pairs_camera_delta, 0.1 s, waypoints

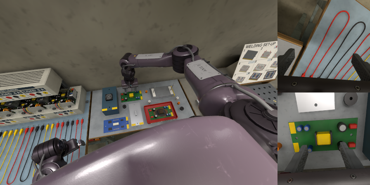R -62 -11 785, 0 54 84, -98 15 -9, 61. L -355 306 534, -18 49 85, -83 39 -40, 110. Base. Camera 747, 0 -53 -85

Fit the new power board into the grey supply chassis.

R: position x=+1 y=+4 z=+5 rotation rx=+0.3 ry=+0.1 rz=+0.4 | L: position x=+1 y=+0 z=+0 | base forward=-1 left=+0 turn_left=+0.0
